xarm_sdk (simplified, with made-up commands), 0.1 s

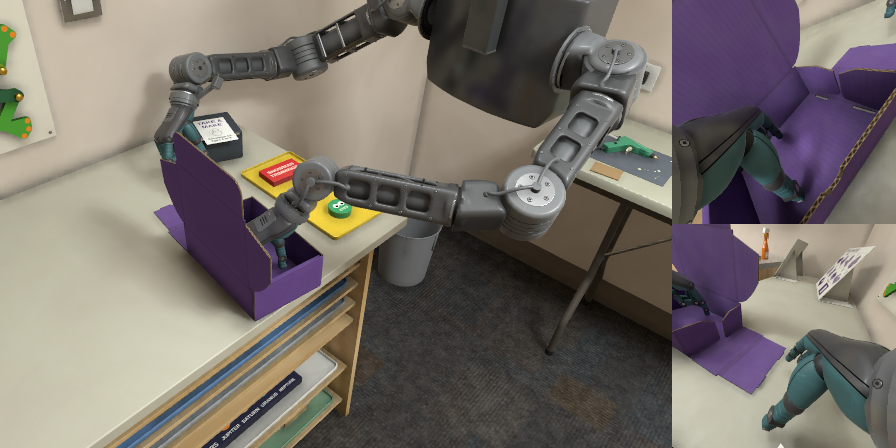R 581 -367 870, -6 40 -91, 98 18 1, 62, tips 15 -5 125, 15 99 125, 6 43 74, -10 40 66. L 635 -37 841, -1 0 -100, -92 38 1, 56, tips 15 1 125, 15 -96 126, 6 -44 72, -10 -40 64. Base. Camera 1106 613 1577, -57 -55 -61, -73 67 8
right.set_servo_cartesian([581.2, -367.0, 869.9, 179.3, -24.2, 100.4])
right.set_gripper_position(545)
right.move_thumb(15.0, -5.4, 124.6)
right.move_index(15.1, 98.8, 125.4)
right.move_middle(6.2, 43.4, 74.2)
right.move_ring(-9.9, 40.2, 65.7)
left.set_servo_cartesian([635.2, -36.7, 841.1, 179.3, -0.1, -112.6])
left.set_gripper_position(493)
left.move_thumb(15.1, 1.0, 125.2)
left.move_index(15.1, -95.8, 125.9)
left.move_middle(6.5, -43.7, 72.3)
left.move_ring(-10.2, -40.4, 64.0)
base.move(0.0, 0.0, 0.0)

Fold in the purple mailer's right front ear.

right.set_servo_cartesian([579.8, -365.8, 865.5, 179.4, -25.2, 100.1])
right.set_gripper_position(547)
right.move_thumb(15.0, -5.3, 124.7)
right.move_index(15.1, 99.1, 125.1)
right.move_middle(6.2, 43.6, 74.2)
right.move_ring(-9.9, 40.2, 65.8)
left.set_servo_cartesian([634.7, -34.0, 897.5, 179.7, -0.1, -112.6])
left.set_gripper_position(535)
left.move_thumb(14.9, 5.2, 124.2)
left.move_index(15.1, -98.3, 124.8)
left.move_middle(6.0, -43.7, 73.7)
left.move_ring(-9.7, -40.5, 65.5)
